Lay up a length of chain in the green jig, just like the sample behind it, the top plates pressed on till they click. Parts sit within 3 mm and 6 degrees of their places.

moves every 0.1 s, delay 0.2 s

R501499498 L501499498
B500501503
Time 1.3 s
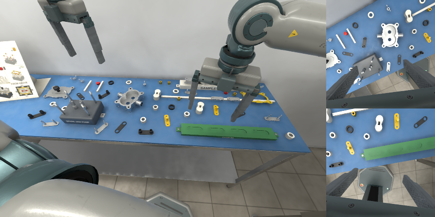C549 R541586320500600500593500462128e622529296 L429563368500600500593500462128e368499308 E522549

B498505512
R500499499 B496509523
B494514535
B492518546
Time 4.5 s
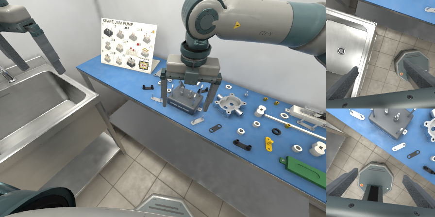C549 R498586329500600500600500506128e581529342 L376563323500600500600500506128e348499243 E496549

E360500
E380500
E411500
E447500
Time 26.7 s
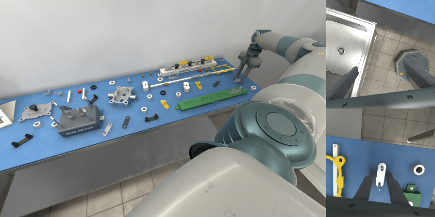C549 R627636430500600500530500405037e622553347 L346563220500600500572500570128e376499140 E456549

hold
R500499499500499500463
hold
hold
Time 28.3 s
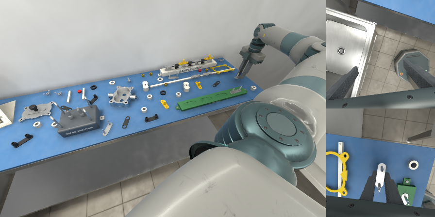C549 R623625427500600500531500405022e627553340 L346563220500600500572500570128e376499140 E456549

R441490443e520507467
R439496442e516505472
R439499442e512503478
R445506447e509501483
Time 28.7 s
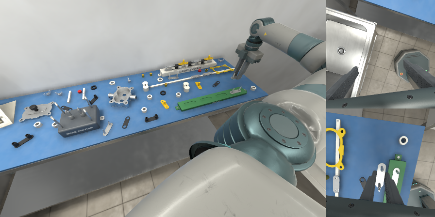C549 R603618408501600501531501405022e634555329 L346563220500600500572500570128e376499141 E456549

R456516456e506503488
R470525469
R484531483499499501500
R493528492
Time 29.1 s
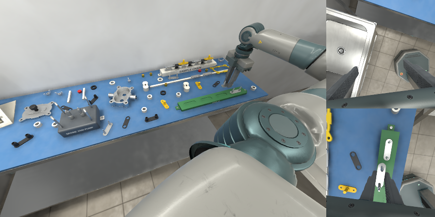C549 R588622394501600501531500405022e637556324 L346563220500600500572500570128e376499141 E456549

R498520497
R499511498
R500504499
hold
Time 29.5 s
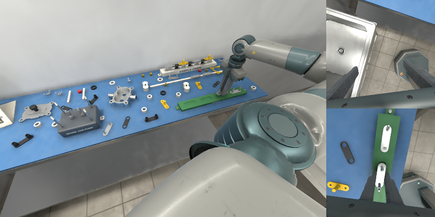C549 R586630392500600500532500405022e636556324 L346563220500600500572500570128e376499141 E456549

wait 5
R501499499
hold
hold
R500500499
R501502499
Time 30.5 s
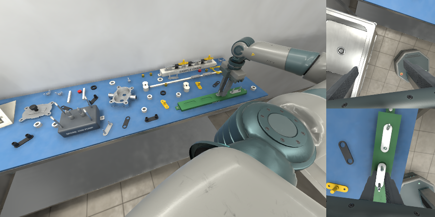C549 R586631392500600500532500405022e637556324 L346563220500600500572500570128e376499141 E456549

R501504499
R502505499
R501504499
R501504498
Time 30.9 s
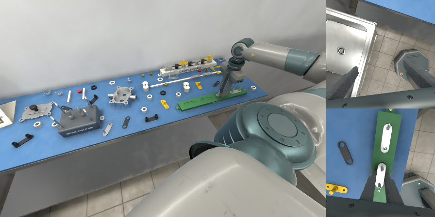C549 R586632392500600500532500405022e637556324 L346563220500600500572500570128e376499141 E456549

hold
hold
R500500499
hold
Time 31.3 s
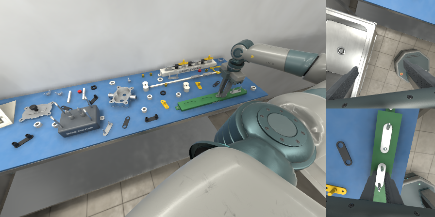C549 R587633392500600500532500405022e637556324 L346563220500600500572500570128e376499141 E456549

hold
R500499499500500500523
hold
hold
hold
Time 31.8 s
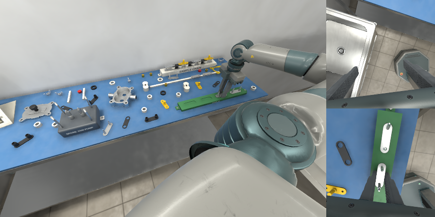C549 R586633392500600500532500405045e637556324 L346563220500600500572500570128e376499141 E456549

R501498499
R501495499
R500485499e501503498
R500472499e501502498
R492463505500501500500e496501508
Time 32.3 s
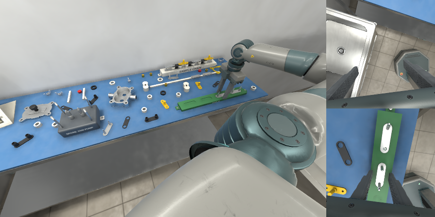C549 R587632392500600500532500405045e637556324 L346563220500600500572500570128e376499141 E456549

R479461514
R461469526500502500500
R445482537500502500500
R435492544500503500500
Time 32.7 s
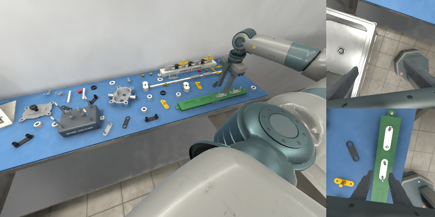C549 R579619397500600500530500405045e634555330 L346563220500600500572500570128e376499141 E456549

R431498547
R430499547500503500500
R430499547501503500500
R429499547501503500500
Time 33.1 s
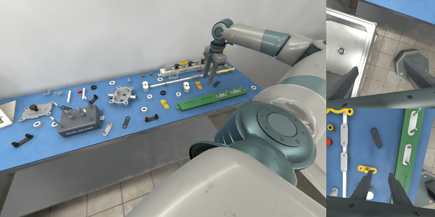C549 R556619413500600499527499404045e618551350 L346563220500600500572500570128e376499141 E456549

R429499547501503500500e432492551 Le500499501
R432501545e431491545
R438502542501502500500
R449507535
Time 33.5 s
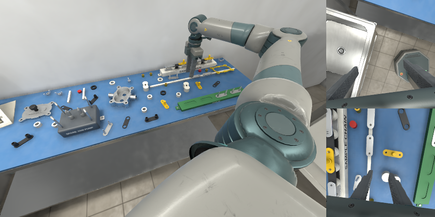C549 R535619427501600499525499403045e596549368 L346563220500600500572500570128e377499140 E456549

R463512526502502501500
R478515516
R490512508
R497508502501500500500
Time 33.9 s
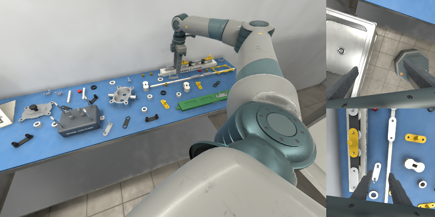C549 R521623437500600499522499403045e581548376 L347563220500600500572500570128e377499140 E456549

hold
hold
hold
hold
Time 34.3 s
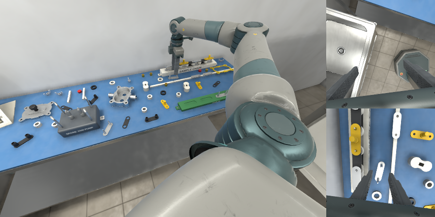C549 R520625438500600500523500403045e579549377 L347563220500600500572500570128e377499140 E456549

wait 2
R499503500500503500492
R498508500500506500500
R497516500500507500500
R498520500500506500500
R499523499500504500500
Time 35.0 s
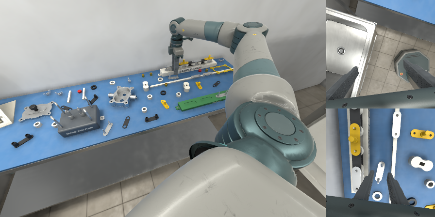C549 R519627438500600500519500402037e578550377 L347563220500600500572500570128e377499140 E456549

R500522499
R500517499
R500511499
hold
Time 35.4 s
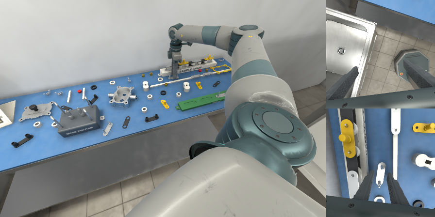C549 R519634438501600500514500401037e577553377 L347563220500600500572500570128e377499140 E456549

hold
hold
hold
R501500499
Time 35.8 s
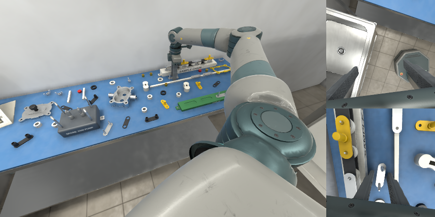C549 R519636438501600500514500401037e577553377 L347563220500600500572500570128e377499140 E456549

hold
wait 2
R500499499500500500463
hold
hold
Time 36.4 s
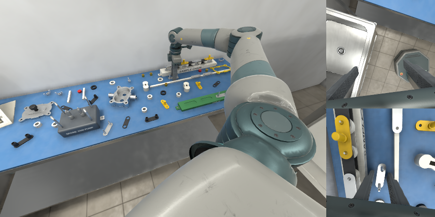C549 R519637438501600500514500401022e577553377 L347563220500600500572500570128e377499140 E456549

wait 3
R500498499
R500496499
R501491499
R501480498
R504468495
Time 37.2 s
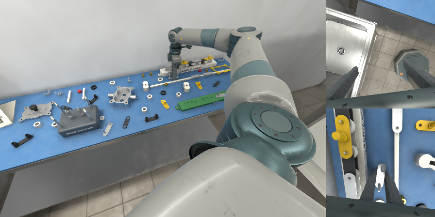C549 R519636438501600500514500401022e577553377 L347563220500600500572500570128e377499140 E456549

R512459484500499500500
R523456471500498500500
R536464456500496500500
R545475445500495500500
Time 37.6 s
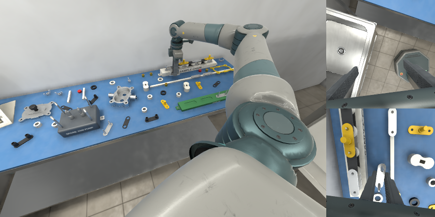C549 R522625434501600500515500401022e584550375 L347563220500600500572500570128e377499140 E456549

R550487438499494500500
R552494435499494500500
R553498434498494500500
R553499434499494500500
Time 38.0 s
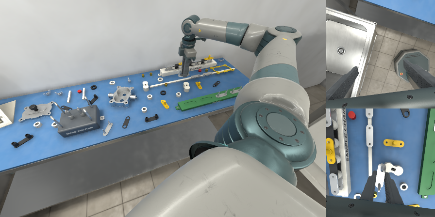C549 R537618415500600501521501402022e604550363 L346563220500600500572500570128e377499140 E456549

R553500434499494500500e555509444 Le499499502
R551502436499494500500e550510443
R542511446499495500500e540511449
R532521458498496500500e528507461
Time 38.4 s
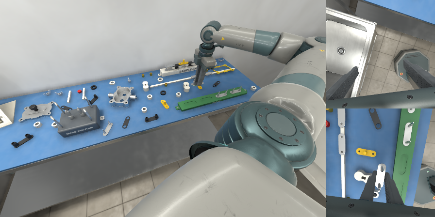C549 R556619392500600501529501404022e624552344 L346563220500600500572500570128e376499141 E456549

R519528475e516503477
R509530488e505503491
R503523496e501502498
R501515498e499501501
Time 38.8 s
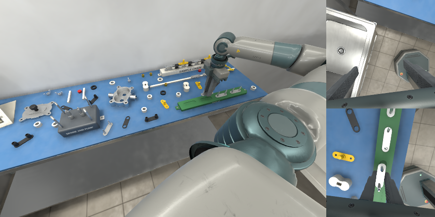C549 R562626384500600500531500405022e631554334 L346563220500600500572500570128e376499141 E456549

Re500500500
hold
R500499499
hold
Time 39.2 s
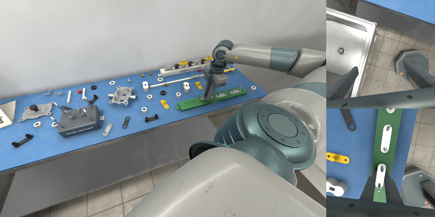C549 R563631384500600500531500405022e631555334 L346563220500600500572500570128e376499141 E456549

hold
R500500499
R500502499
R500503499500499500500
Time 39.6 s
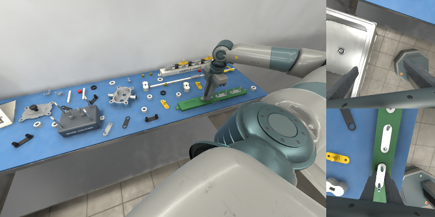C549 R563631384500600500531500405022e631555334 L346563220500600500572500570128e376499141 E456549

R500504499
R500504499
R500504499
hold
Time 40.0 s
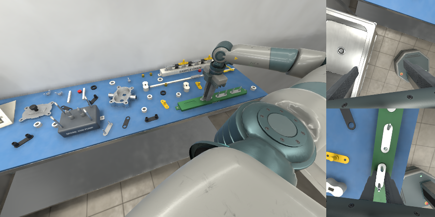C549 R563633384500600499532499405022e631555335 L346563220500600500572500570128e376499141 E456549

R501501499
hold
hold
R501500498
R502500498
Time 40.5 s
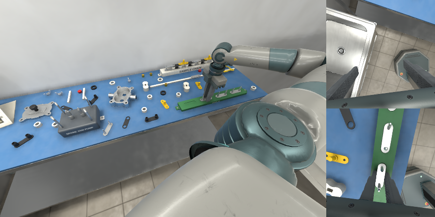C549 R563633384500600500532500405022e631555335 L346563220500600500572500570128e376499141 E456549

hold
R501500498
R500500499
hold
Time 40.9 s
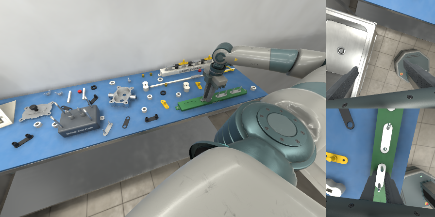C549 R563633383500600500532500405022e631555334 L346563220500600500572500570128e376499141 E456549

hold
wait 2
R500499499500500500515
hold
hold
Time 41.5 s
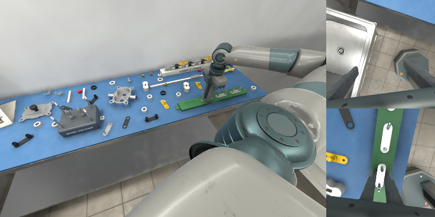C549 R563633383500600500532499405036e631554334 L346563220500600500572500570128e376499141 E456549

hold
R501498500
R501495499
R501486499
R500473499
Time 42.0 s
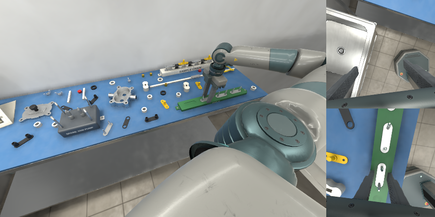C549 R563633383500600500532499405037e631554334 L346563220500600500572500570128e376499141 E456549

R493464496
R480460491
R462467484500501500500
R444479477
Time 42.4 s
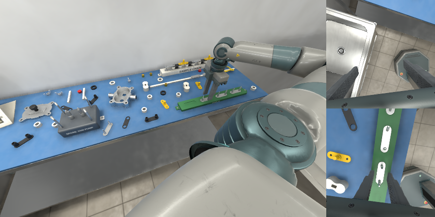C549 R562625383500600500532500405037e631554335 L346563220500600500572500570128e376499141 E456549

R432490472500502500500
R426497468
R425499467500502500500
R424499467
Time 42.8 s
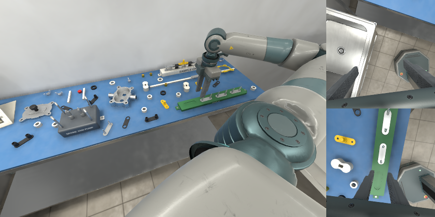C549 R543618376500600500531500405037e620551348 L346563220500600500572500570128e376499141 E456549

R424498467500502501500e432491555 Le500500500
R424498467499502501500e425489552
R425498468
R425499467499502501500
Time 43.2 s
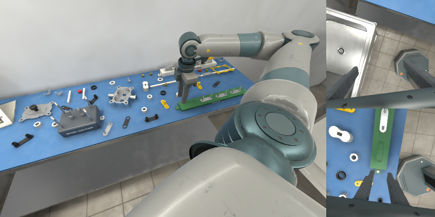C549 R515618364501600501529500404037e599549367 L346563220500600500572500570128e377499141 E456549

R424499467500502501500
R424499467500502501500e406492530
R424498468e403492522
R425498468500502501500e404493514
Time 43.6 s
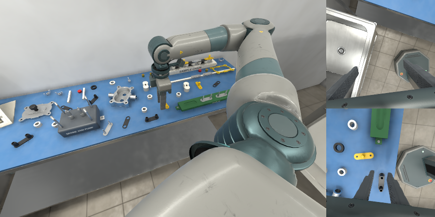C549 R489617353501600500526500404037e569546380 L346563220500600500572500570128e377499140 E456549

R425499468e406494507
R425499468500502501500
R425498468
R425498468500502501500
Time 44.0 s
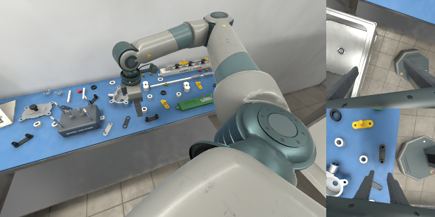C549 R467617344501600500525500403037e538543384 L347563220500600500572500570128e377499140 E456549

R430500470
R438504474
R454510480500501501500
R473517489e471511491
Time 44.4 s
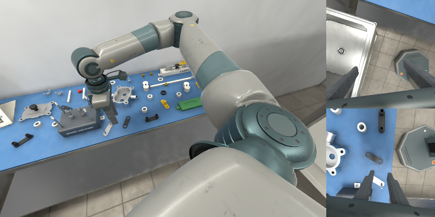C549 R443617334501600500523500403037e510543379 L347563220500600500572500570128e377499140 E456549

R489519495e487511496
R498516499e496509499
R500510500e499507500
Re500502500
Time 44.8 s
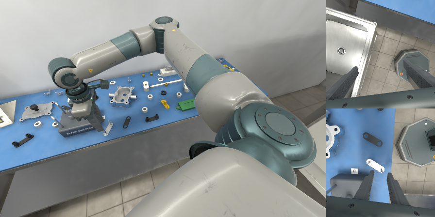C549 R433623330501600500522500402037e503547377 L347564220500600500572500570128e378499140 E456549

hold
hold
hold
hold
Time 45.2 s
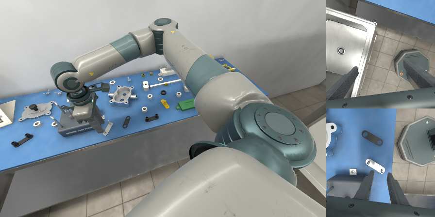C549 R433623330500600500522500402037e503546377 L347562220500600500572500570128e378498140 E456549

hold
hold
R502500500
R502500501
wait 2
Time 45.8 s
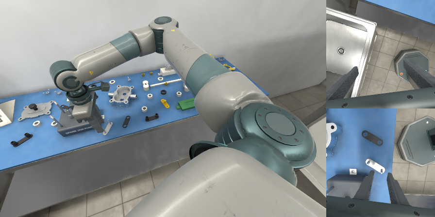C549 R433623330500600500522500402037e503546377 L347562220500600500572500570128e378498140 E456549

hold
R503504499500500500485
R503509498
R504515497500499500500
R503519498
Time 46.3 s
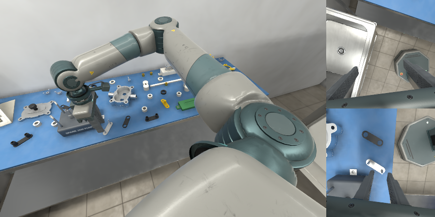C549 R433625330501600500522500402022e503546377 L347562220500600500572500570128e378498140 E456549

R503521499
R502521499
R502516500
R501511500
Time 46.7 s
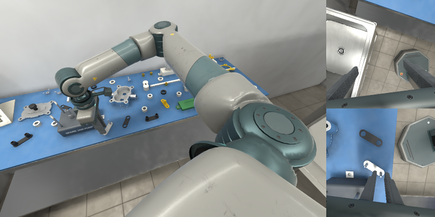C549 R434630329501600500523500403022e503551377 L347562220500600500572500570128e378498140 E456549

hold
hold
hold
hold
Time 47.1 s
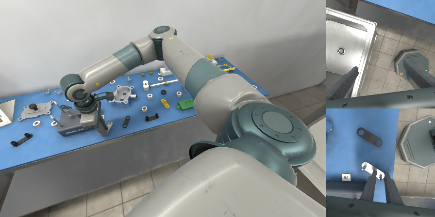C549 R434634329501600500523500403022e502553377 L347562220500600500572500570128e378498140 E456549

R501499500500500500478
hold
hold
hold
hold
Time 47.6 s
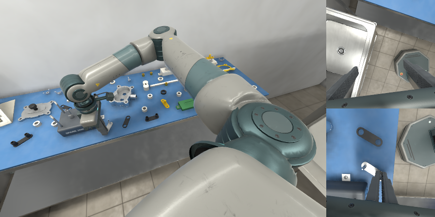C549 R434634330501600500523500403006e502553377 L347562220500600500572500570128e378498140 E456549

hold
R502497500
R502494500
R502484500
R501470499
R501452499
R501435500e504461500
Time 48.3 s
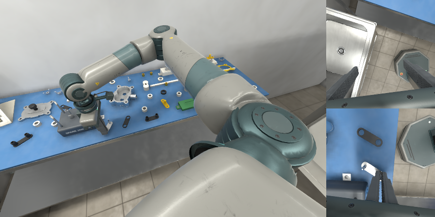C549 R434630329501600500523500403006e503550377 L347562220500600500572500570128e378498140 E456549

R503425501e506455499
R507422502500502500500e509453498
R520437507500506500500e521464502
R539462516500511500500e541478509
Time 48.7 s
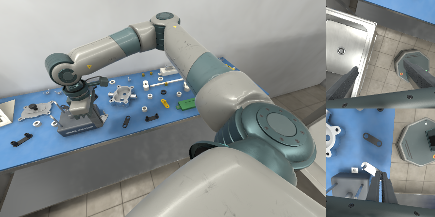C549 R434611330500600500523500403006e505537377 L347562220500600500572500570128e378498140 E456549

R558487525500516500500
R571504531500520500500
R578512534499523499500
R580516534500524499500
